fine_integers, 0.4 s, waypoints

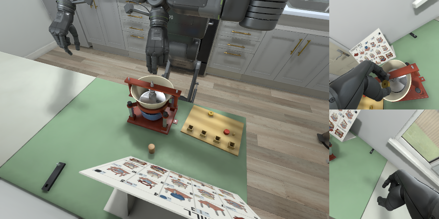R 413 -374 231, 0 0 -100, 100 -1 0, 16, tips 15 25 124, 15 69 125, 7 44 74, -10 40 66, -21 39 60. L 427 7 238, 0 1 -100, -97 -26 0, 17, tips 15 -25 124, 23 -55 125, 6 -59 125, -10 -43 56, -22 -42 51. Base. Camera 866 191 562, -62 -19 -76, -32 95 3
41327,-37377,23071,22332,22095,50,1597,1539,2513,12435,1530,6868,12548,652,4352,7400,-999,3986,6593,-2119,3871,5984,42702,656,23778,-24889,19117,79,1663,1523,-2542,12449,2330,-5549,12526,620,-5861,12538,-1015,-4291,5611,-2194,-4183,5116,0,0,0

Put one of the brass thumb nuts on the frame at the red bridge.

41326,-37377,23071,22327,22095,70,1609,1525,2526,12434,1570,6850,12530,646,4371,7352,-1004,3985,6578,-2091,3864,5990,46228,-7835,23154,-24882,19156,-44,160,1524,-3749,12150,2305,-5100,12325,583,-5123,12200,-1019,-4254,5602,-2142,-4146,5112,7,1,0
